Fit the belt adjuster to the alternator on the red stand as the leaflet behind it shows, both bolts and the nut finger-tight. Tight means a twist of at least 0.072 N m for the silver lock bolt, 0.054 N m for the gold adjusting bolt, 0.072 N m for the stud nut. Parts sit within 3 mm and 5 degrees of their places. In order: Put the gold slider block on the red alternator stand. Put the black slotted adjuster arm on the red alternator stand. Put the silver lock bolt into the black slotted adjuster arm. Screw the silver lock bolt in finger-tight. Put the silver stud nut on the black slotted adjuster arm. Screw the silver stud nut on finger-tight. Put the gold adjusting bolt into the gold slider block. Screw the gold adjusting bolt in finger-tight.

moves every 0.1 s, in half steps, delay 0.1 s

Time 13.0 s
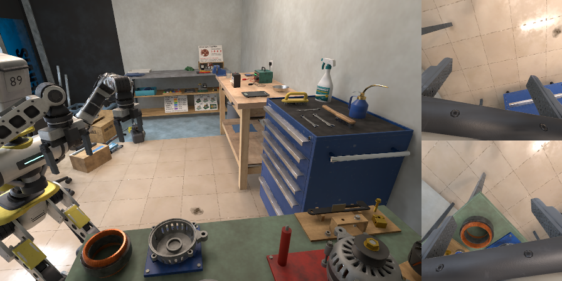C525 R391588405500600500538500593110e346566359 L414596474500600500538500593110e374551533

hold
R500494500 L500496500
R500482500e500482500 L500482500e500482500
R500466500e500466500 L500466500e500464500
R500454500e499456502 L500454500e498456499
R500450500e500456504 L500450500e499458497
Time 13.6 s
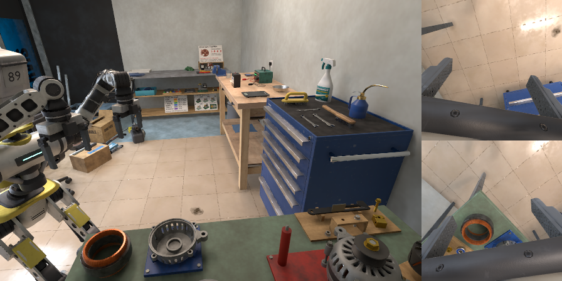C525 R391583405500600500538500593110e346562360 L414591474500600500538500593110e374547533

R500456500e499458502 L500454500e501460498
R500462500e500460500 L500462500e500460500
R500462500e501462498 L500464500e500460500
R500462500e501460498 L500462500e500460500
R500470500e500464496 L500468500e501462503
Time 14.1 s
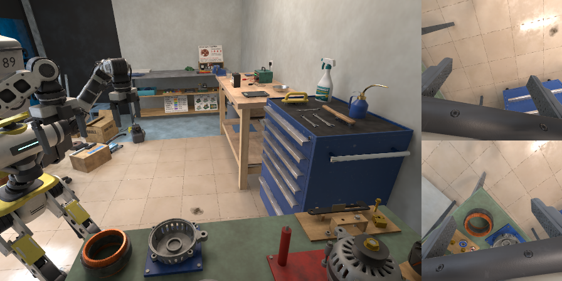C525 R391571405500600500538500593110e346550360 L414579474500600500538500593110e374536533

R500484500e500476494 L500482500e503474503
hold
hold
R500498500 L500500500
hold
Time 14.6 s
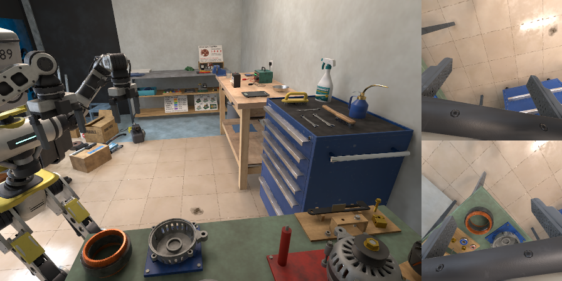C525 R391568405500600500538500593110e346545359 L414575474500600500538500593110e375530534

hold
L523498503493504491500
L554496505485508479500
L589492515478512465500
L620484524470516451500
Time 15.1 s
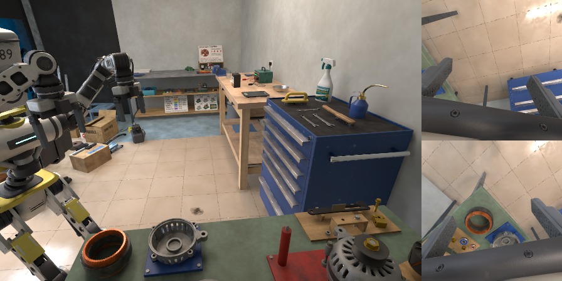C525 R391568405500600500538500593110e346545359 L425574475515598490543503590110e375534538

L634474538472518441500
L633468551478518437500
L624464562484516433500
L617464574490514429500
L607466587497512428500
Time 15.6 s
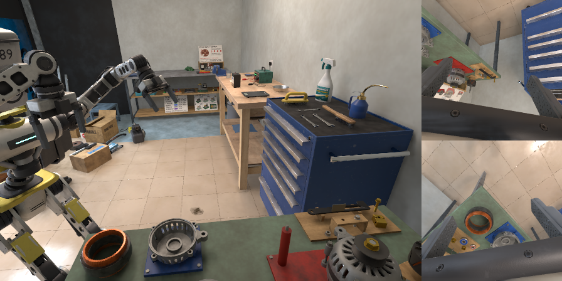C525 R391568405500600500538500593110e346545359 L460566490563571467556488582110e373550553

L597466601505508426500
L582468610514504424500
L567472616521500422500
L548482619529496425500
L530492621534490428500
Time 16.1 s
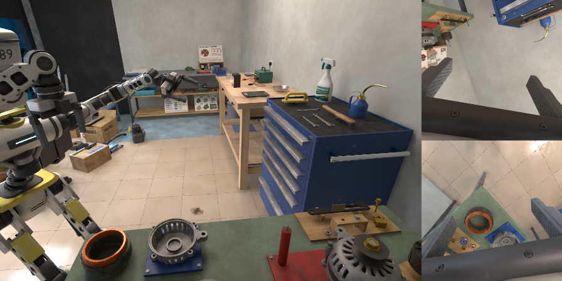C525 R391568405500600500538500593110e346545359 L479559517592524469539447575110e369570563

L511504615541486433500e468616515
L492514607546482435500e463610506
L477526597550478441500
L465536585553474446500
L455546566556474449500
